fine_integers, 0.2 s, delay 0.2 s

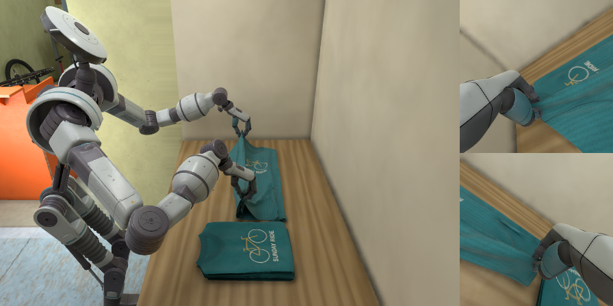R 681 -167 117, 0 -1 -100, 99 -14 0, 0, tips 22 52 151, 28 71 154, 6 68 153. L 769 424 116, -1 0 -100, -99 14 1, 0, tips 24 -50 152, 31 -71 155, 6 -70 154. Base. Camera 472 -1373 994, 11 87 -48, 99 -13 -1
68090,-16688,11750,23678,20537,-88,0,2166,5216,15086,2822,7127,15395,589,6774,15309,76943,42439,11592,20642,-23664,-103,0,2431,-5042,15182,3149,-7085,15473,636,-7045,15419,0,0,0

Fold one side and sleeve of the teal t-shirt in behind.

72084,-17367,15527,23673,20528,-68,0,2437,7443,14119,2888,5259,14637,636,6112,15009,80798,41971,15336,20645,-23670,-107,9,2523,-7505,14152,2950,-4990,14576,653,-6092,14955,-12,5,-2
